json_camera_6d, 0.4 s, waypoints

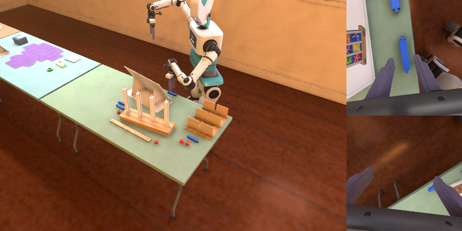R -199 -770 2323, -1 75 67, 20 65 -73, 128. L -12 -245 2176, -1 75 67, 56 -55 62, 42. Base. Camera 1334, 1 -75 -66
{"right": {"position": [-0.199, -0.770, 2.323], "rotation": [0.979, -0.131, 0.154, 0.202, 0.654, -0.729], "gripper": 0.128}, "left": {"position": [-0.012, -0.245, 2.176], "rotation": [-0.829, -0.378, 0.412, 0.559, -0.549, 0.621], "gripper": 0.042}, "base": [0.000, 0.000, 0.000]}

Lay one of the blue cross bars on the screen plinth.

{"right": {"position": [-0.199, -0.770, 2.323], "rotation": [0.979, -0.131, 0.154, 0.202, 0.654, -0.729], "gripper": 0.128}, "left": {"position": [-0.014, -0.206, 2.215], "rotation": [-0.826, -0.377, 0.419, 0.564, -0.547, 0.619], "gripper": 0.042}, "base": [0.000, 0.000, 0.000]}
